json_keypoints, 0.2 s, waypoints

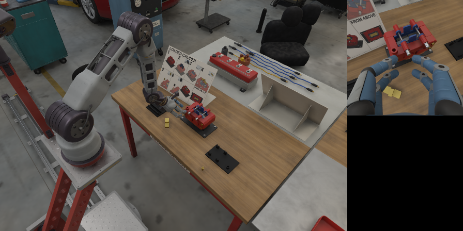R 676 -12 148, 61 -27 -74, -41 -91 0, 29, tips 18 -23 147, 18 23 146, -18 23 147, -18 -23 146. Base. Camera -18 -668 1149, 47 48 -74, 71 -70 -1
{"arm": {"points": [602.6, 20.5, 237.3, 686.0, 10.2, 148.2, 666.0, -34.8, 148.3], "thumb": [18.4, -22.6, 146.9], "index": [18.4, 22.6, 146.4], "middle": [-18.4, 22.7, 146.7], "ring": [-18.4, -22.7, 146.4]}, "base": [0.0, 0.0, 0.000]}

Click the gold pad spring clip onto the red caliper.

{"arm": {"points": [587.8, 101.7, 186.4, 659.6, 69.2, 92.6, 626.5, 32.7, 92.8], "index": [18.4, 22.2, 146.3], "middle": [-18.4, 22.3, 146.6], "ring": [-18.4, -22.1, 146.3]}, "base": [0.0, 0.4, 0.000]}
